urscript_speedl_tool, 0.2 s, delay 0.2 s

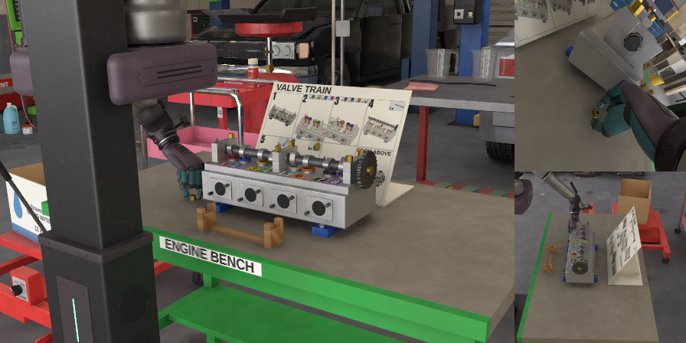R -182 482 1526, 0 100 0, 82 0 -57, 14, tips 15 26 124, 15 67 125, 7 44 74, -10 40 66, -21 39 59. Base. Camera 499, -1 27 96, 100 3 0

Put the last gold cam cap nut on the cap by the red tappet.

speedl(in_tool([-0.003, -0.002, 0.004, 0.00, 0.00, 0.00]), a=5)
rq_move(231)
set_thumb([0.000, 0.018, 0.000])
set_index([0.003, -0.024, -0.001])
set_middle([0.000, 0.000, 0.000])
set_ring([0.000, 0.000, 0.000])
set_little([0.000, 0.000, 0.000])
set_base([0.000, 0.000, 0.00])
